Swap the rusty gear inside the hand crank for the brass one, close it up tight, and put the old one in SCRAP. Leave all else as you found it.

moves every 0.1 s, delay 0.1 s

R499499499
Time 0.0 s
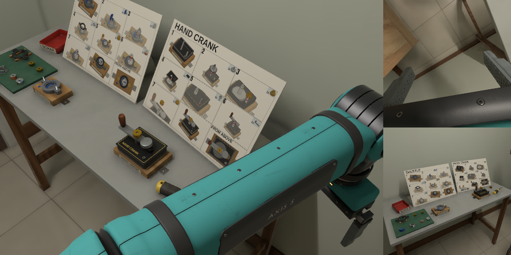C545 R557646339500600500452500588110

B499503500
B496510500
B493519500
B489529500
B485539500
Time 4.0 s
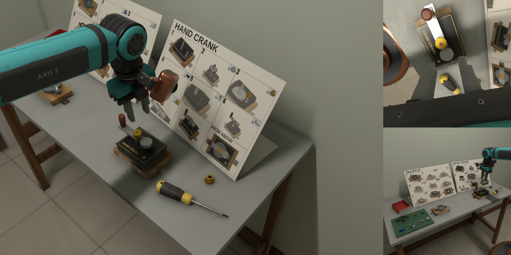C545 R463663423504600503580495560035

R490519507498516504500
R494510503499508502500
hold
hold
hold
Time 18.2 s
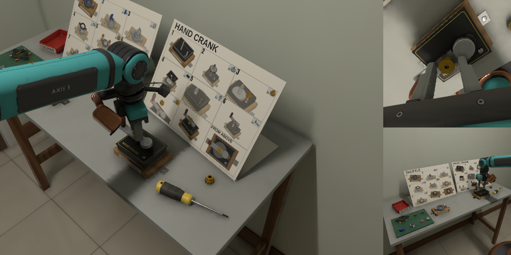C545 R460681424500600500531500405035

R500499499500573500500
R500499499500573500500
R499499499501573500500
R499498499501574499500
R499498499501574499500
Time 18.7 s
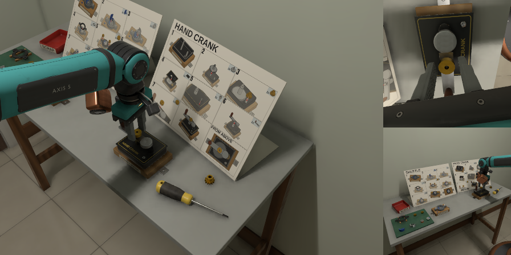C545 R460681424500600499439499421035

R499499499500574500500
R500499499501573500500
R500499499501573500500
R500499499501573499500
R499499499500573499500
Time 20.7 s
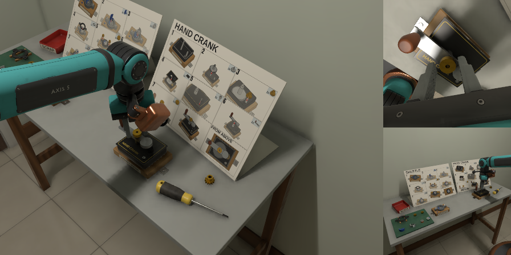C545 R460681424500600500599500513035

hold
R499499500500504500465
hold
R499499499500500500500
hold
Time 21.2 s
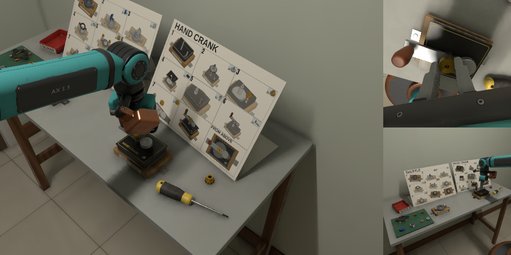C545 R460681424500600500599500487022

R499499499500497500500
R499499499500478500500
R499499499500457500500
R499499499500440500500
R499499499500431500500
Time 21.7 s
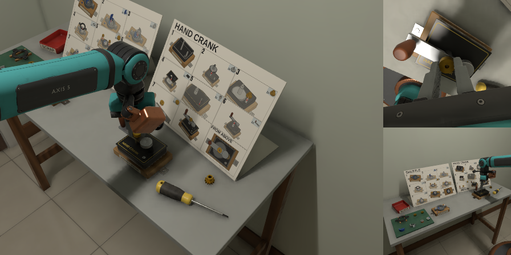C545 R460681424500600500599500512022

R499499499500428500500
R499499499500426500500
R498499499500426500500
R498499499500426500500
R498499499500426500500
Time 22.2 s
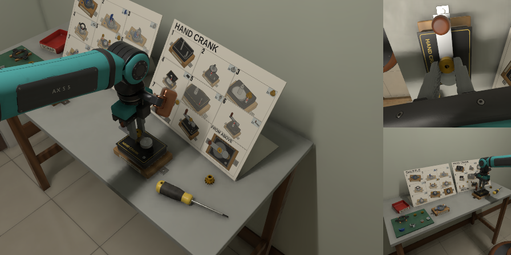C545 R461681424500600500548500588022

R498499498500426500500
R498499498499426500500
R498499498499426500500
R498499498499425501500
R498499498499425501500
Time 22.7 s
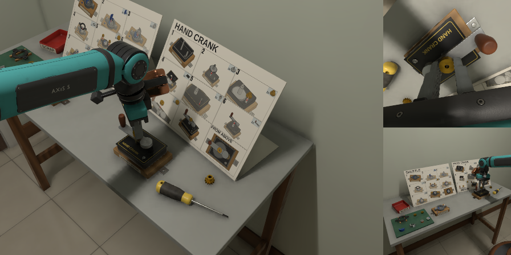C545 R461681425501600500454500589022

R498499497499426501500
R498499497499426501500
R498499497499426500500
R498499497499426500500
R499499497499426500500
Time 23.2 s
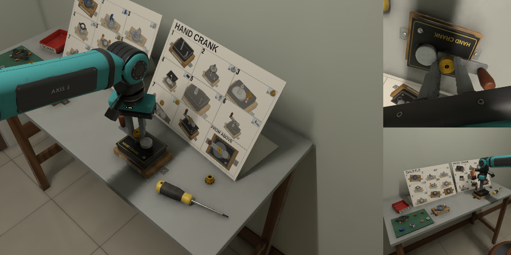C545 R460681425501600501401500511022

R499499497498426500500
R499499497498426500500
R499499497498426500500
R500499497499426500500
R500499497499425500500
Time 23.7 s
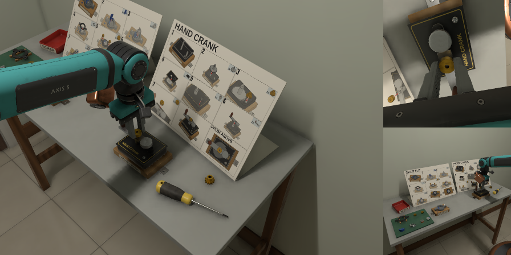C545 R460681425500600501436501423022

R500499497499425500500
R500499498499426499500
R500499498499426499500
R500499498499430499500
R500499498499448499500
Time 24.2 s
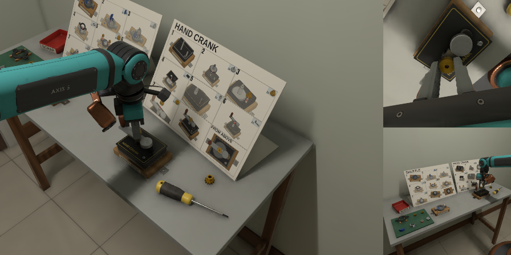C545 R460681424500600501528501404022

R500499498499469499500
hold
hold
hold
hold
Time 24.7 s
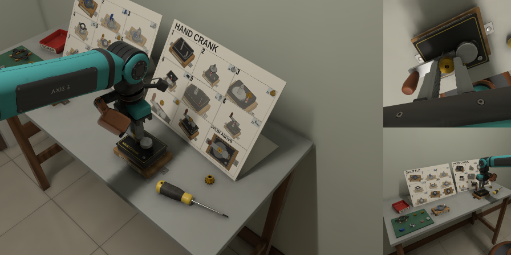C545 R460681424500600500561500421022

R500499499500500500513
hold
hold
hold
R499498499500504499500
R499498499500522499500
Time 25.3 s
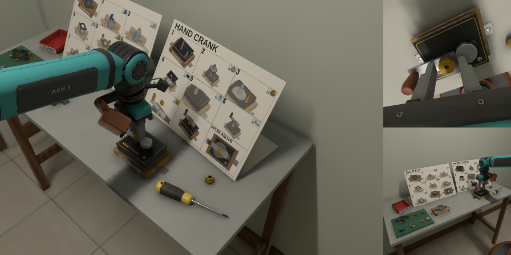C545 R460681424500600500561500421035

R499499499500543500500
R500499499500560500500
R500499499500569500500
R500499499500572500500
R499499499500573500500
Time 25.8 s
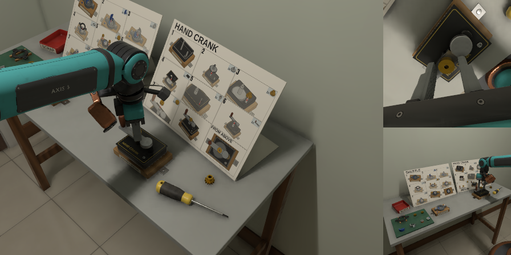C545 R460681424500600500512500401035

R499499499501573500500
R499499499501574500500
R500499499501574500500
R500499499500574500500
R500499499500573500500
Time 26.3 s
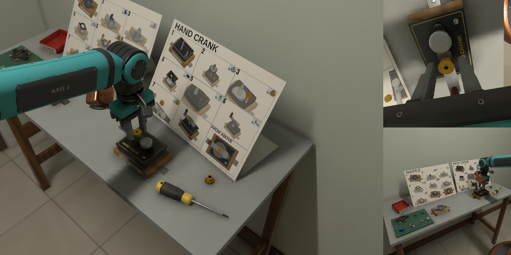C545 R460681424500600500424500434035

R499498499500573500500
R499498499501573499500
R499498499501573499500
R499499499501573499500
R499499499500574500500
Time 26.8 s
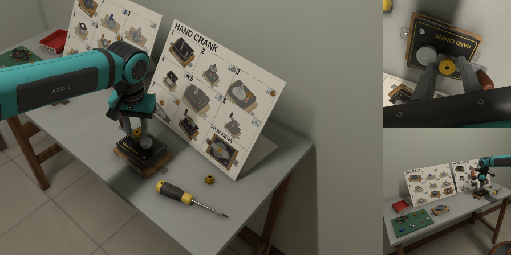C545 R460680424500600500403500526035

R500499499500574500500
R500499499500574500500
R500499499500573499500
R499499499500573499500
R499499500500573499500
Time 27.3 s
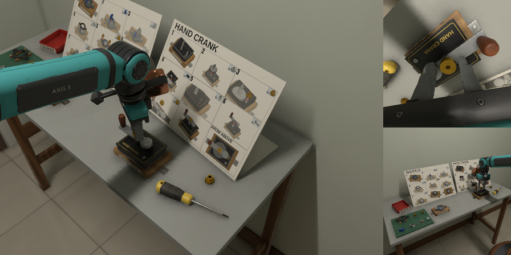C545 R460681424500600500468500595035

R499499500500573499500
R499499500500573500500
R499499499500573500500
R500499499500574500500
R500499499500574500500
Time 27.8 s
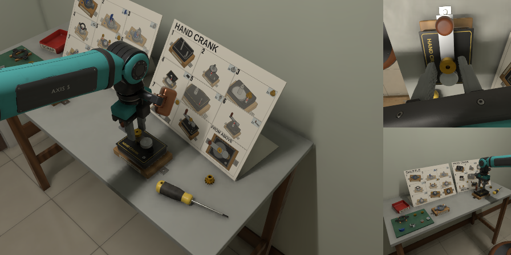C545 R460681424500600500561500579035

R500498499500574500500
R499498499500570500500
R499498499500551500500
R499499499500530500500
hold
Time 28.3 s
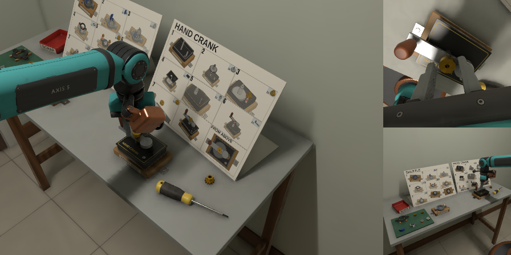C545 R460680424500600500600500498035

R500499499500505500465
hold
hold
hold
R499499499500496500500
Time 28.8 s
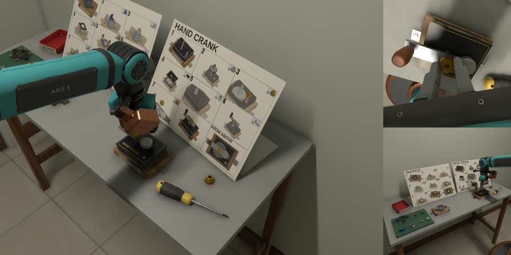C545 R460680424500600500599500486022

R499499499500478500500
R499499499500457500500
R499499499500440500500
R499499499500431500500
R499499499500428500500
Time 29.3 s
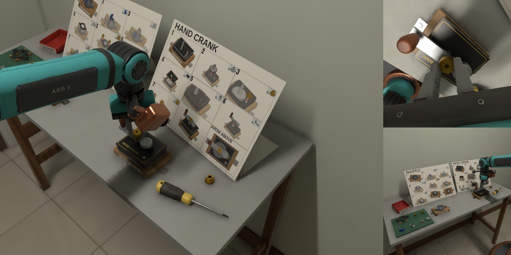C545 R461680424500600500596500529022

R499499499500426500500
R498499499500426500500
R498499499500426500500
R498499499500426500500
R498499499500426500500
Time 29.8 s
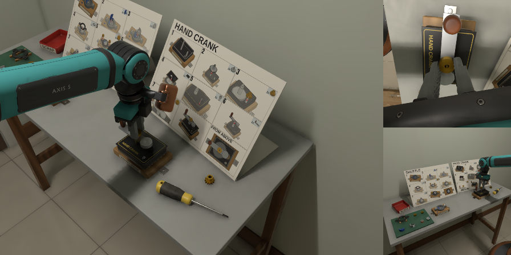C545 R461680424500600500530500595022

R498499498500426500500
R498499498499426500500
R498499498499426500500
R498499498499426501500
R498499497499426501500
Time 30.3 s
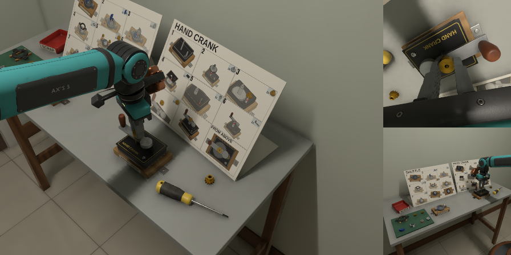C545 R461680425501600500437500578022

R498499497499426501500
R498499497499426501500
R498499497499426500500
R499499497499426500500
R499499497499426500500
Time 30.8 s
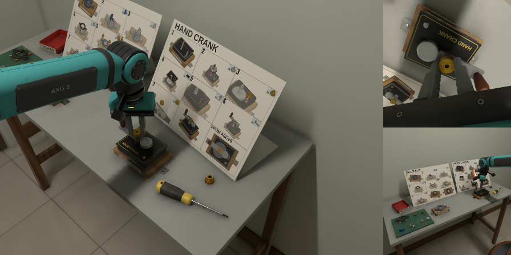C545 R460680425500600501400501491022

R499499497498426500500
R499499497498426500500
R500499497499426499500
R500499497499426500500
R500499497499426500500
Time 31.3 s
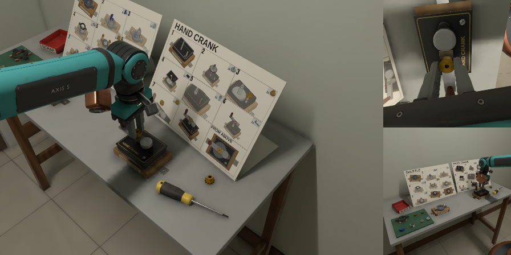C545 R460680425500600501453501412022

R500499497499426499500
R500499498499426499500
R500499498499430499500
R500499498499448499500
hold
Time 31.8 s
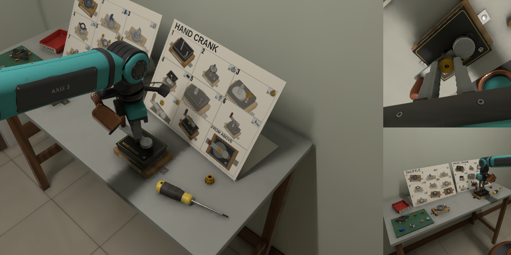C545 R460680424500600500545500411022

hold
hold
hold
hold
R500499499500499500513
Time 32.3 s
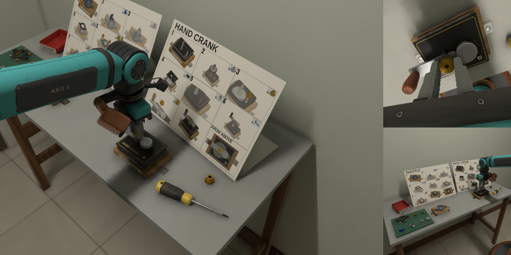C545 R460680424500600500560500420022

hold
hold
hold
R500499499500504499500
R500499499500522499500
R499499499500543500500
